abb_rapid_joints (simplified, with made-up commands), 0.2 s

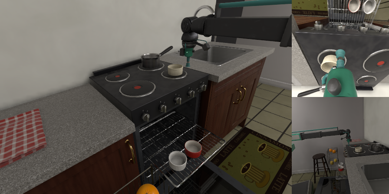R joints 21 91 238 242 0 -91 -21, 946 -344 1002, 0 0 -100, 0 100 0, 40. Torso joints 687. Camera 654 377 1266, 55 -67 -50, -80 -60 -8
MoveAbsJ [21.0,90.5,237.7,242.1,0.0,-90.6,-21.0], v10, fine, tool0;
g_MoveTo 40.0;
Set_torso [686.8];

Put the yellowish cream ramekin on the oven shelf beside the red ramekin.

MoveAbsJ [21.7,90.4,264.1,268.4,0.0,-90.3,-21.7], v600, fine, tool0;
